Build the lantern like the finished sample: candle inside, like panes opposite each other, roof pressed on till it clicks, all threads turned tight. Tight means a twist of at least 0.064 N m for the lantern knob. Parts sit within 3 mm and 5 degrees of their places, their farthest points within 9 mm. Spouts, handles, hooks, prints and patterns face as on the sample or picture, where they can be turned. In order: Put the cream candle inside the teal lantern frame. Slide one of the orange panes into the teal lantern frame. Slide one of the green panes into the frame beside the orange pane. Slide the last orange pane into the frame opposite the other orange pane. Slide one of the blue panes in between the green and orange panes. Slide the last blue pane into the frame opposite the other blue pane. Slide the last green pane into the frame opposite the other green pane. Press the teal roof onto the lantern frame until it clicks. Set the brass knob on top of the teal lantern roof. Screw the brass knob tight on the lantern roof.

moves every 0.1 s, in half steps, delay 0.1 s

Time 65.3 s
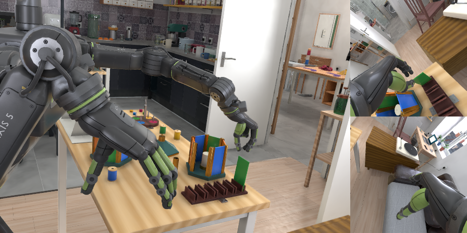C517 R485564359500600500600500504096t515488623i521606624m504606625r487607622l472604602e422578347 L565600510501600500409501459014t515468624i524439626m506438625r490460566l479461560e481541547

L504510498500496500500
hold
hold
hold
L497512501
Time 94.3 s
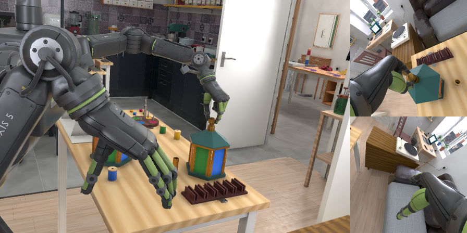C517 R485564359500600500600500504096t515488623i521606624m504606625r487607622l472604602e422578347 L539586538500600499430500572012t515471624i515434625m507455563r490457556l478458551e454527585

hold
Lt501491498i502509498m500500501r500500501l500500501
Lt500502500i500498500m500500502r500501502
Lt500505500i500495500m500500503l500501502
Lr500501502
Lm500500502r500500502l501501502
Lm500500502r500500502
L497498501r500500502l501500502
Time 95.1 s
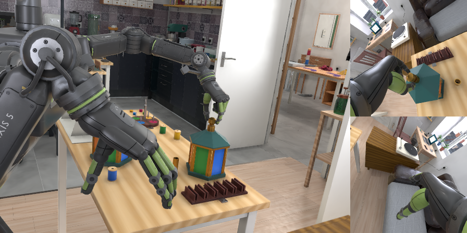C517 R485564359500600500600500504096t515488623i521606624m504606625r487607622l472604602e422578347 L539586538500600500430500572019t515476624i515429625m506455566r490458559l478459554e454527585

Lt500496499i500504499m500500502
Lt501489498i501511498
Lt501484497i501516497r500500501
Lt498486497i502515497
Lm500500501
Lt497486497i504514496l500500501
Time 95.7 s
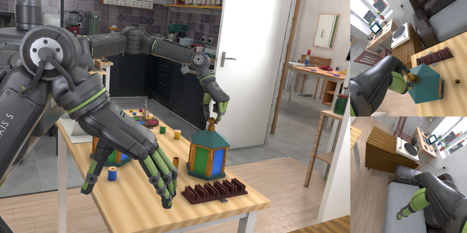C517 R485564359500600500600500504096t515488623i521606624m504606625r487607622l472604602e422578347 L539586538500600499430500572012t515471624i515433625m507455568r490458561l479459555e454527585

Lt497486497i504515496
Lt497485497i505515496
Lt497484497i504516496
Lt499483497i504516496
Lt500483498i501516496
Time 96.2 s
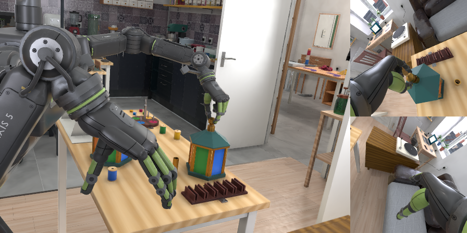C517 R485564359500600500600500504096t515488623i521606624m504606625r487607622l472604602e422578347 L539586538500600499430500572009t507470624i522435625m507455569r490458562l478459556e454527585

Lt502483498i499516496r500500501
Lt497498500i502503500
Lt496501500i504500500
Lt496503500i504498499
Lt499504500i501497499
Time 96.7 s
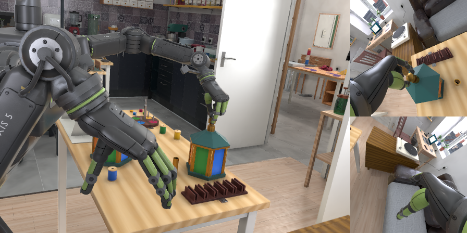C517 R485564359500600500600500504096t515488623i521606624m504606625r487607622l472604602e422578347 L539586538500600500430500572004t499466624i530439626m507455569r490458562l478459556e454527585

Lt506507500i495493500m500500501
Lt513508500i488492500
Lt515507500i485494500
Lt511502500i489499500
Lt506494499i495507499
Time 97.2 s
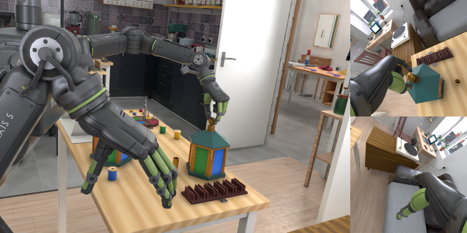C517 R485564359500600500600500504096t515488623i521606624m504606625r487607622l472604602e422578347 L539586538500600499430500572016t509474624i521430625m507455570r490458562l478459556e454527585

Lt503487497i500514497
Lt502485497i501515497
Lt498486497i502514497
Li503514497
Lt497486496i504514496
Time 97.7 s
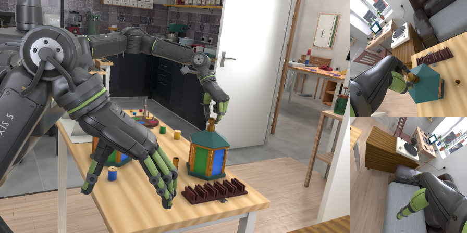C517 R485564359500600500600500504096t515488623i521606624m504606625r487607622l472604602e422578347 L539586538500600499430500572012t514471624i515434625m507455570r490458562l478459556e454527585

Lt498485497i505515496
Lt498484497
Lt499483497i504516495
Lt500483497i502516495
Lt502483498i501516496
